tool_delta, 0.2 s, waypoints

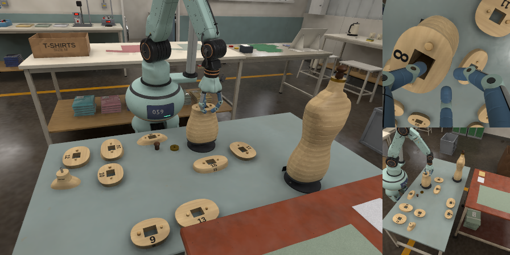R 87 421 911, -2 100 4, 33 4 -94, 39, tips 0 -41 146, 18 10 146, -18 10 146. Base. Camera 635, 2 49 87, 100 -3 0

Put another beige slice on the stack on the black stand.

R491513485500500510499t500500501i500500500m500501500 B500500500
